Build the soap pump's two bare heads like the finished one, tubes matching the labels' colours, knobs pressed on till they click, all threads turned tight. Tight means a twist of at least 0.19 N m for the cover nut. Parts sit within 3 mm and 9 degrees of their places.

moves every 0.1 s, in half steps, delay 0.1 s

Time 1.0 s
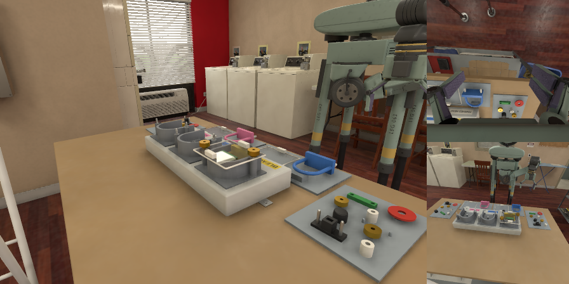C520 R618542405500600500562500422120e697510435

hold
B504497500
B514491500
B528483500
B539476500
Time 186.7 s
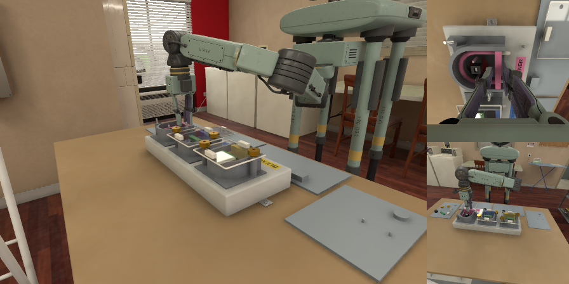C520 R472549451500600500583500556020e546510406

R465460559500512500500
R452488579500514500500
R447512588500516500500
R448526586500514502500
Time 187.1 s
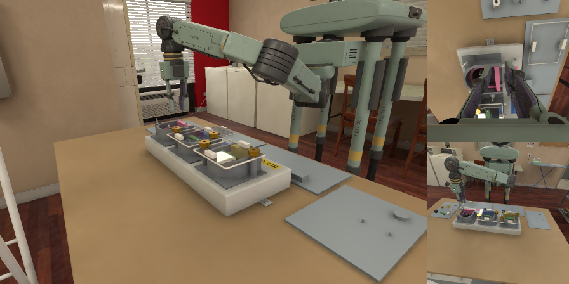C520 R464542465501600500588499548027e533507417

R451544581500514502500
R457558576500514500500
R459566566500514502500
R464568561500514502500
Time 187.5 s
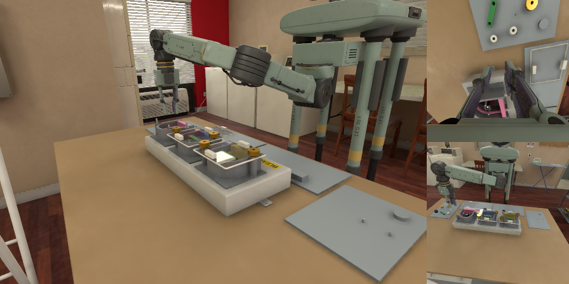C520 R454552482501600500592499538027e521511428

R472556547501510502500
R480540532502508500500
R490518514
hold
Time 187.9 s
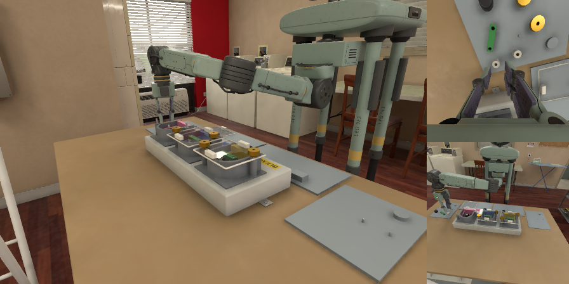C520 R448563491501600500595499531027e516516434

R500500500500500502500
hold
R500504500
R499518498
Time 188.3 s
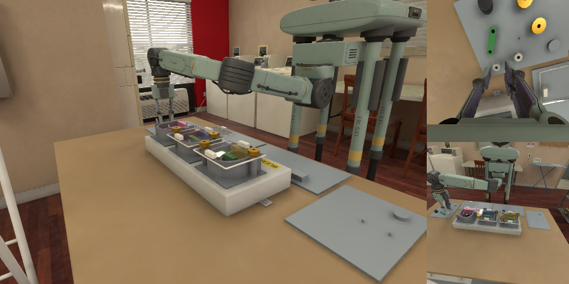C520 R448563491500600500595500531027e516516433

R496532493500500502500
R495536495
R500530498
R502516500
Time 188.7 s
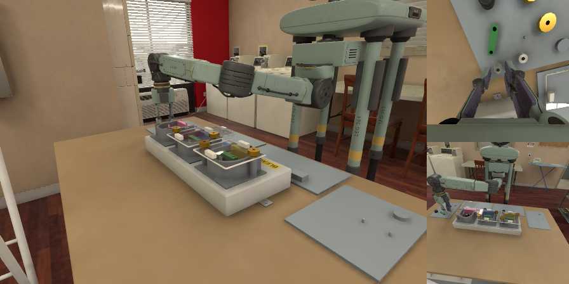C520 R448569491500600500595500531027e516519432

hold
hold
R498500500502500500482
hold
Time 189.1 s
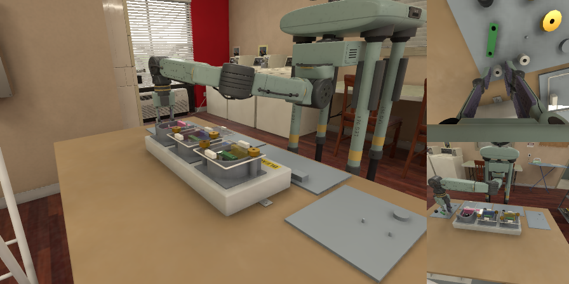C520 R448570491499600500595500531025e516520432

R500500500500500500500
hold
hold
hold
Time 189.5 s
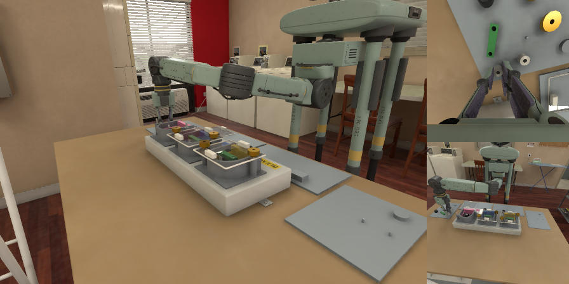C520 R448570491499600500595501531016e516520432

hold
hold
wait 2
R500476498
R502450492
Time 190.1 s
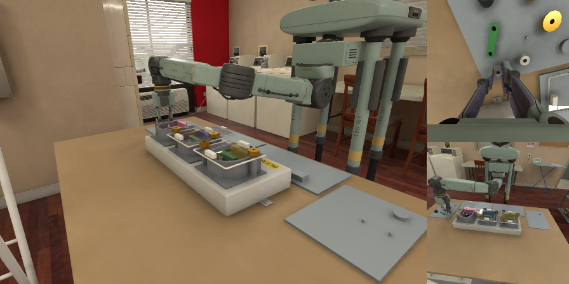C520 R448570491500600500595500531015e516519432

R509428473
R513422454
R517420438500500498500
R519424431
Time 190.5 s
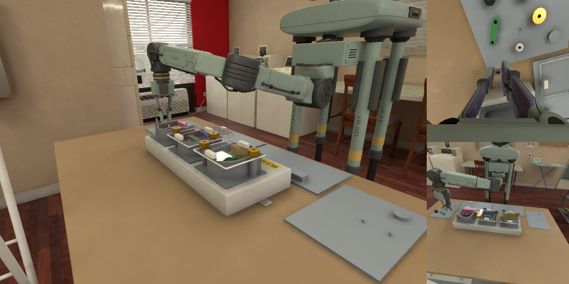C520 R450554483499600500595501531015e521511428

R523430423
R525440416
R527462408
R528482404
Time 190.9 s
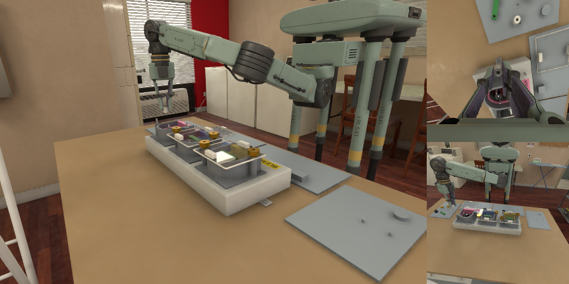C520 R455539463500600501595500531015e531506420

R524504409
R520518427498502500500
R512526460
R503530486
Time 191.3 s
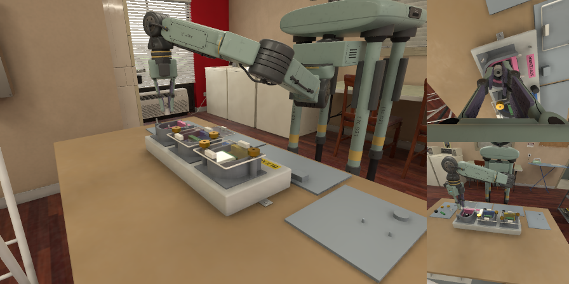C520 R460541448500600500595500530015e538508412

R500528498
R500522500
hold
hold
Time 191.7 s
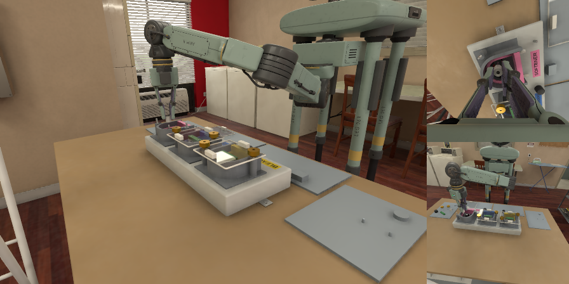C520 R460547448500600500595500530015e539510411

hold
R500502500
R500508500
R500512500502500500500
R500512500
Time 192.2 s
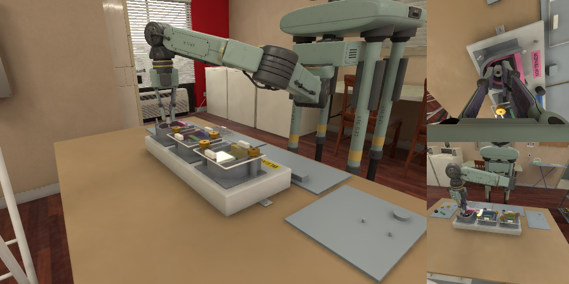C520 R460548448500600500595500530015e539511410

R500510500
R500510500
R500510500
R500510500
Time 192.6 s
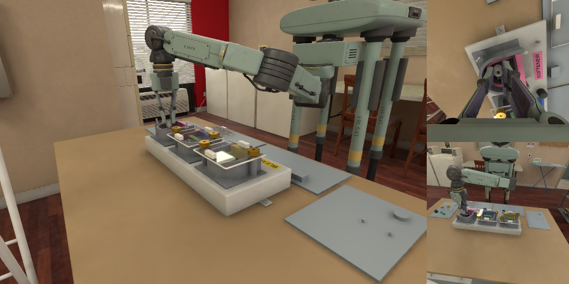C520 R460550448500600501595500530015e539512410

R500510500
R500510498
R500510498e504494499
R500510500e506486501
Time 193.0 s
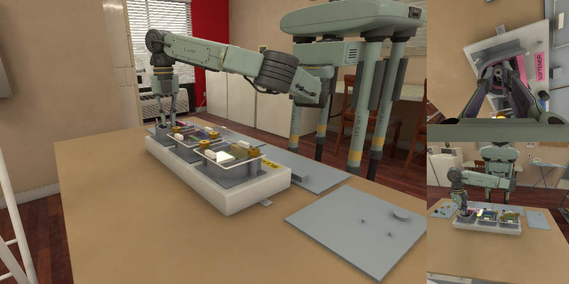C520 R460552447500600501595500530015e540512409

R500508500e504488501
hold
hold
hold
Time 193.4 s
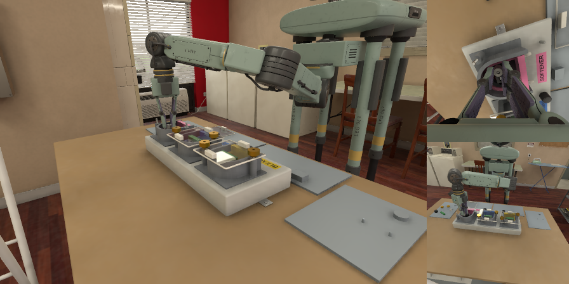C520 R460554447500600501595500530015e540511409

R500500500500500500510
R500500500500500500506
hold
hold
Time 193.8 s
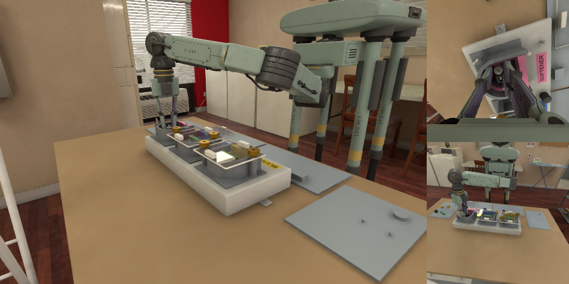C520 R460553447500600501595500530021e540511409

hold
hold
R500478500
R501454506
R500444535499500498500
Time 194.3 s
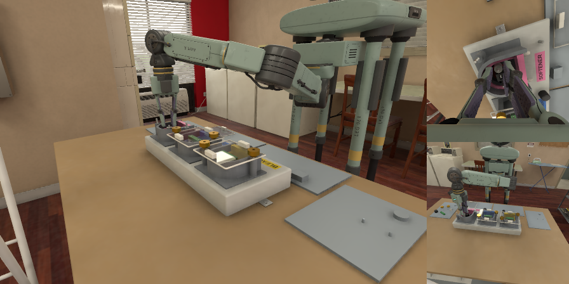C520 R460549448500600501595500530021e540508411

R496450565499500498506
R495474587
R495498602
R497520602500498500500
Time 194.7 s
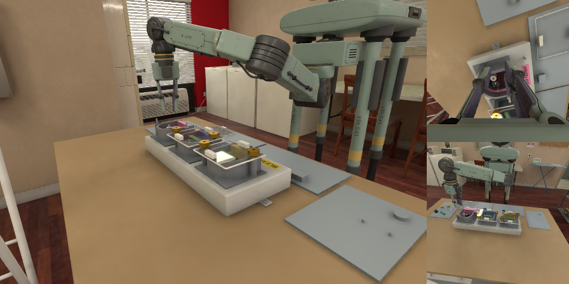C520 R459543465501600500595499530027e533504419

R496534600
R497548596
R497556588
R496560583
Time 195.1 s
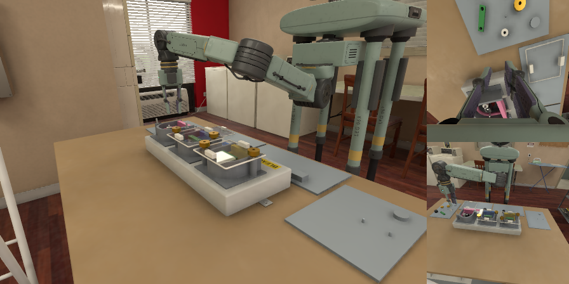C520 R459552486501600500595499531027e524506427

R495556577
R497544561
R500532543
R499516522
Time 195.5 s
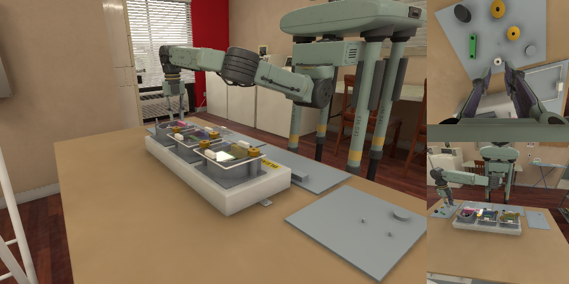C520 R458563501501600500595499531027e518510433

hold
R500500500
hold
R500502498
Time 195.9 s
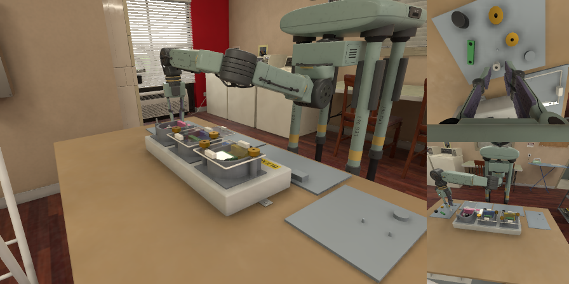C520 R458563501501600500595499531027e517511434

R499518496501500502500
R495534495
R497536497
R498528500
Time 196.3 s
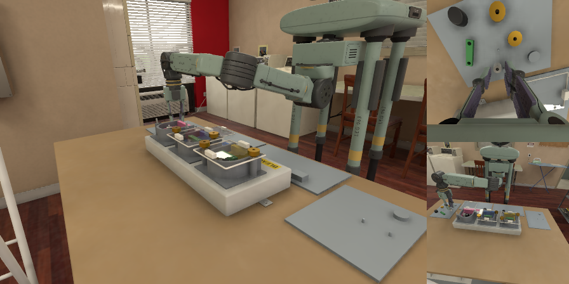C520 R457569500500600500595500531027e517513432

R500516500
hold
hold
R500498500500500500482
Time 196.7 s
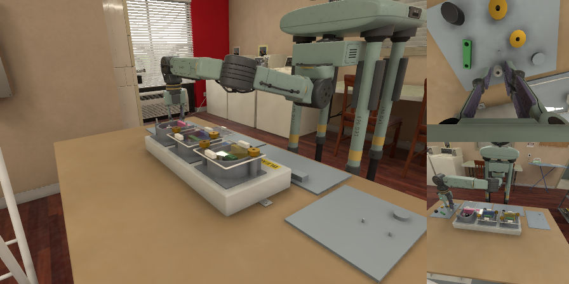C520 R457571500500600500595500531027e517514432

hold
hold
hold
hold
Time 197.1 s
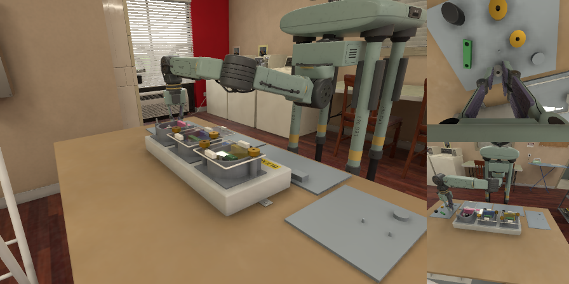C520 R457570500500600500595500531016e517514432

hold
R500500500500500500493
hold
hold
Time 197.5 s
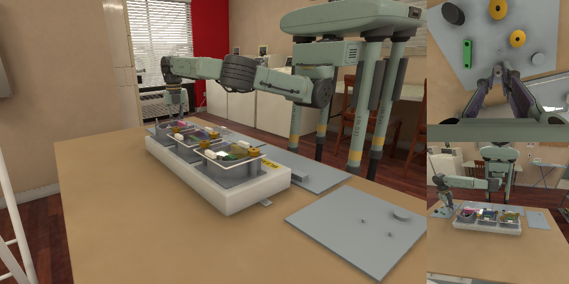C520 R457570500500600500595500531015e517514432

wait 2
R500478498500498500500
R501456494500496500500
R504436474500488500500
R505430454498482500500
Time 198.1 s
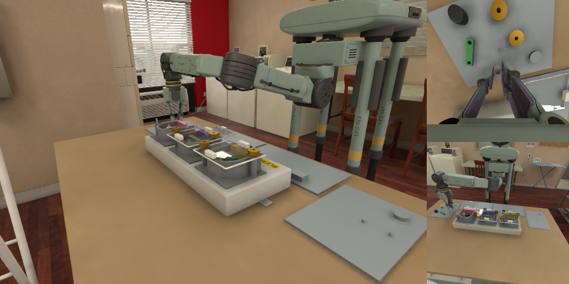C520 R458564499500600501594500533015e519510431

R508428436498480500500
R511434429500478500500
R513438423500478500500
R511440422500478498500
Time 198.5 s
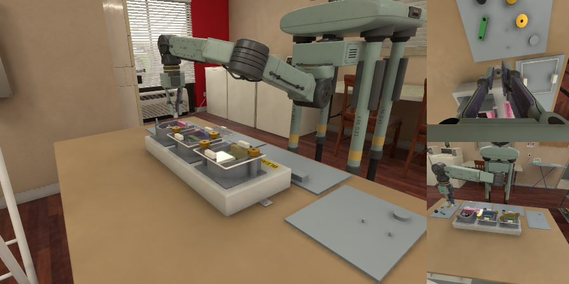C520 R460549485499600500588501548015e528503424

R510450416499478498500
R512464408498478500500
R514480402500478500500
R515492399500478500500
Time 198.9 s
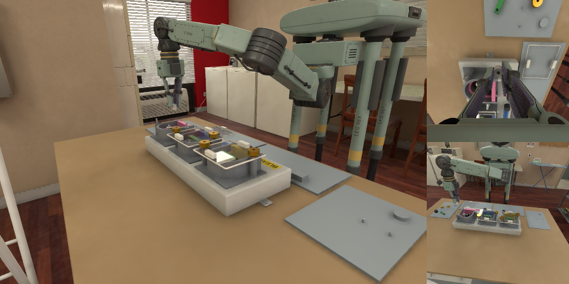C520 R462539466499600500579501562015e538500417

R514498401498478500500
R514502402498478500500
R511514422500482500500
R508526442500484500500
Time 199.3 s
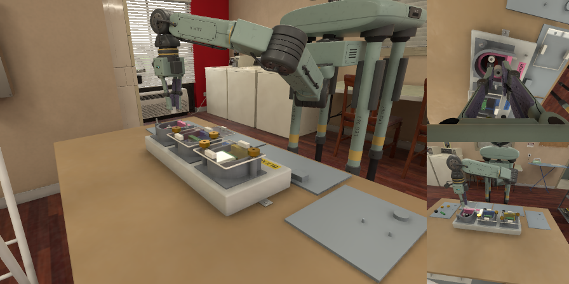C520 R465540443499600500566500575015e547501410

R503530470498488500500
R502526492
R500522500500498500500
R500518500
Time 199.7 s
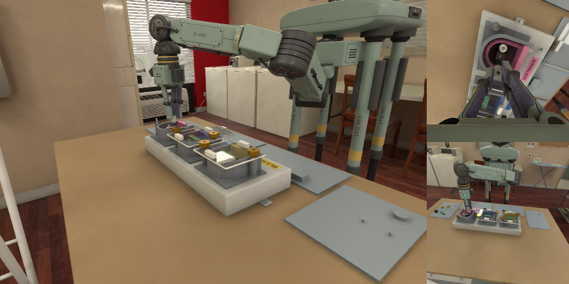C520 R466545439500600500562501578015e548503407

R500512500
hold
hold
hold
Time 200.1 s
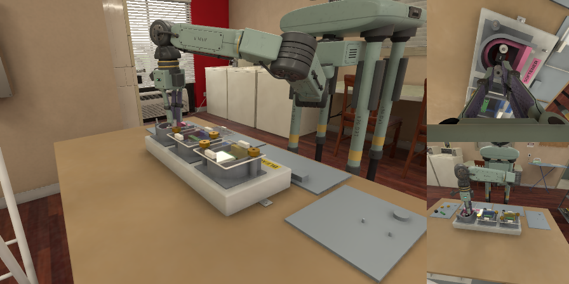C520 R466547439500600500562500579015e549504407

R500502500
R500506500
R498510500
R498510500
R500510500
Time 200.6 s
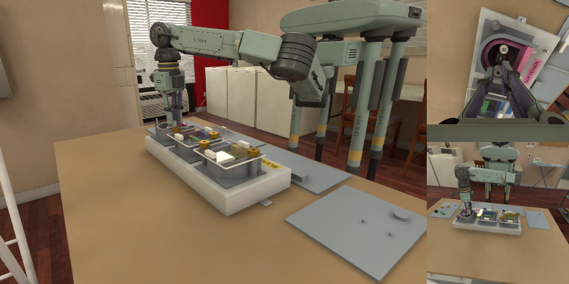C520 R466549439500600500562500579015e548505407

R502510500
R500510500
R500510500
R500510502
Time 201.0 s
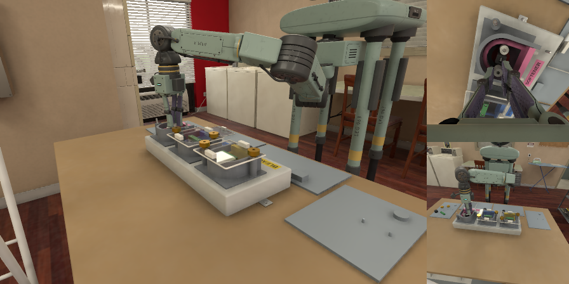C520 R466551439500600500562500579015e549506406

R500510502
R498510500
R498512500
R500510500
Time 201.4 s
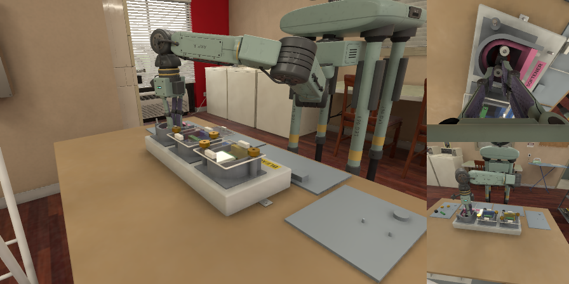C520 R465553439500600500562500579015e548507406

hold
hold
R500500500500500498510
R500500500500500498506
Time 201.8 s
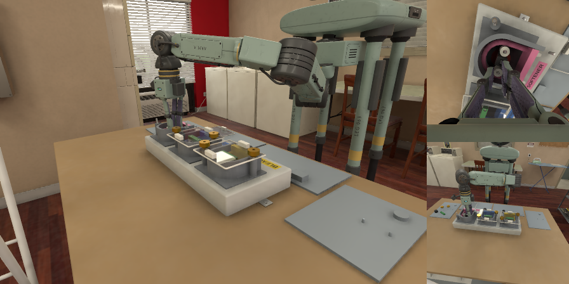C520 R466554439500600500562500579017e548507406

hold
hold
hold
hold
R500476502500504502500
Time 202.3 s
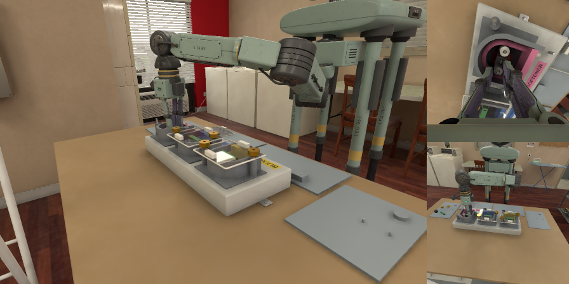C520 R466554439500600500562500579021e548507406

R496452507500508502500
R488444532500516500500
R476452562500526500503
R467472584498530500500
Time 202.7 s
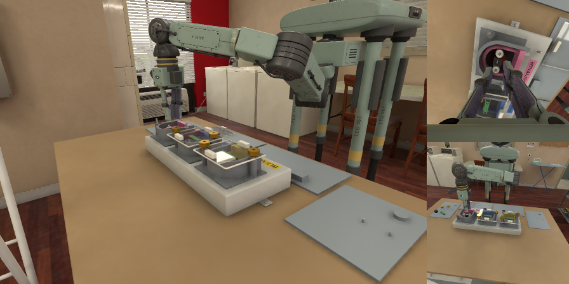C520 R462542449500600500573500568023e544503411

R463492598498530500500
R461508601500530500500
R461516600500532500500
R461528598500532502500
